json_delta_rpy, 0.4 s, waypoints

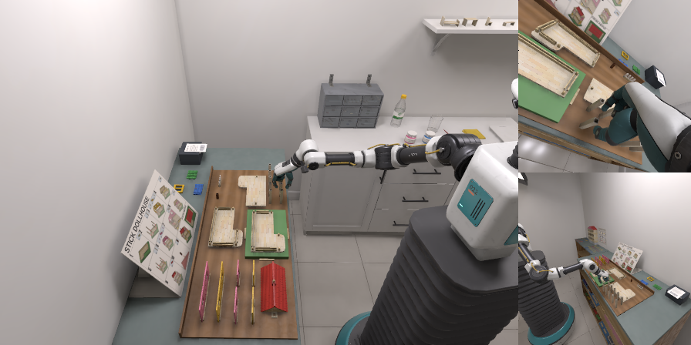R 465 -560 120, 1 0 -100, 97 -25 1, 19, tips 15 23 124, 16 70 126, 6 43 75, -10 40 66, -21 39 60. Base. Camera 761 529 1119, -13 -76 -63, -99 17 0

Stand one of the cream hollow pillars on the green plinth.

{"arm": {"position": {"x": 0.0, "y": 0.0, "z": -16.0}, "rotation": {"roll": 0.1, "pitch": 0.8, "yaw": 0.5}, "grip": 0.11, "thumb": {"thumb_x": 0.0, "thumb_y": 5.2, "thumb_z": 0.0}, "index": {"index_x": 0.1, "index_y": -6.4, "index_z": 0.0}, "middle": {"middle_x": 0.0, "middle_y": 0.0, "middle_z": -1.0}, "ring": {"ring_x": 0.0, "ring_y": 0.0, "ring_z": -1.0}, "little": {"little_x": 0.0, "little_y": 1.0, "little_z": 0.0}}, "base": {"forward": 0.2, "left": -0.3, "turn_left": 0.0}}
